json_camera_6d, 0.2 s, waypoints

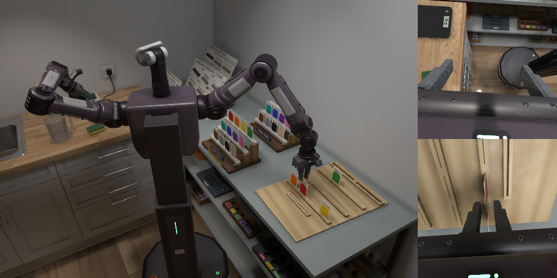R 430 173 1553, 4 82 57, -92 26 -31, 20. L -593 -195 1752, 62 46 64, 42 50 -76, 110. Base. Camera 1162, -5 -82 -57
{"right": {"position": [0.430, 0.173, 1.553], "rotation": [0.400, 0.507, -0.763, -0.915, 0.262, -0.306], "gripper": 0.020}, "left": {"position": [-0.593, -0.195, 1.752], "rotation": [0.668, -0.735, -0.114, 0.418, 0.498, -0.760], "gripper": 0.110}, "base": [0.000, 0.000, 0.000]}

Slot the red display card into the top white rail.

{"right": {"position": [0.430, 0.185, 1.562], "rotation": [0.400, 0.507, -0.763, -0.915, 0.262, -0.306], "gripper": 0.020}, "left": {"position": [-0.593, -0.194, 1.752], "rotation": [0.669, -0.735, -0.114, 0.418, 0.498, -0.760], "gripper": 0.110}, "base": [0.000, 0.000, 0.000]}
